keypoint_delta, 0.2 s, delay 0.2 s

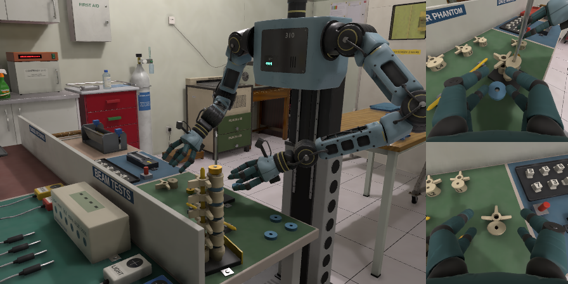R -141 393 1162, -64 69 -35, -48 0 88, 76, tips 19 -46 131, 19 46 131, -19 46 131, -19 -46 131. L 71 385 979, -87 44 22, 24 -1 97, 25, tips 19 21 131, 19 -21 131, -19 -22 132, -19 23 132. Base. Camera 484, 0 26 96, 100 0 0

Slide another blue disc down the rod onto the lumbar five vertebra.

R500500500497500504502500496t500500500i500500500m500500500r500500500 L453399519480499444506499433t500500500i500500500m500509497r500490497 B500500500
